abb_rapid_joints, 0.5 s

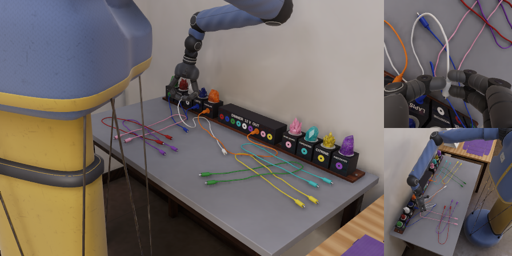R joints 70 26 -93 84 -69 -9 48, 766 -41 100, -6 18 -98, -11 98 19, 2, tips 0 -15 158, 15 8 160, -15 12 160. Torso joints 919. Base. Camera -837 -649 723, 86 30 -41, 34 -94 2
MoveAbsJ [69.6,26.3,-92.7,84.1,-69.2,-8.6,47.8], vmax, fine, tool0;
g_MoveTo 2.1;
Set_thumb [0.0,-14.5,158.2];
Set_index [15.2,8.3,159.6];
Set_middle [-15.2,11.8,159.9];
Set_torso [919.0];
Set_base [0.0,0.0,0.0];

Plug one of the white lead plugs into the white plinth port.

MoveAbsJ [65.0,21.2,-87.5,73.5,-65.2,-14.7,69.5], vmax, fine, tool0;
g_MoveTo 0.0;
Set_thumb [0.0,7.4,143.0];
Set_index [15.2,-9.2,148.2];
Set_middle [-15.2,-6.9,149.1];
